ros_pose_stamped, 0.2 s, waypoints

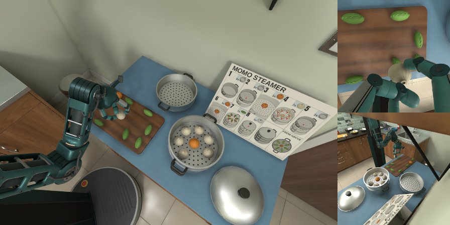R 397 219 152, 20 -10 -97, -9 -99 8, 41, tips 0 29 106, 25 14 151, -25 14 152. Base. Camera 437 -174 739, 23 44 -87, 90 -44 1
pose: {position: {x: 0.3969, y: 0.2190, z: 0.1524}, orientation: {x: 0.993, y: -0.039, z: 0.103, w: 0.046}}
gripper: {position: 0.0411}
thumb: {thumb_x: 0.0000, thumb_y: 0.0291, thumb_z: 0.1063}
index: {index_x: 0.0247, index_y: 0.0143, index_z: 0.1513}
middle: {middle_x: -0.0251, middle_y: 0.0145, middle_z: 0.1523}
base: {forward: 0.0000, left: 0.0000, turn_left: 0.000}

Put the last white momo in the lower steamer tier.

pose: {position: {x: 0.4375, y: 0.1655, z: 0.1724}, orientation: {x: 0.992, y: -0.045, z: 0.111, w: 0.050}}
gripper: {position: 0.0268}
thumb: {thumb_x: 0.0000, thumb_y: 0.0290, thumb_z: 0.1064}
index: {index_x: 0.0181, index_y: 0.0106, index_z: 0.1490}
middle: {middle_x: -0.0184, middle_y: 0.0104, middle_z: 0.1497}
base: {forward: 0.0003, left: 0.0000, turn_left: 0.000}
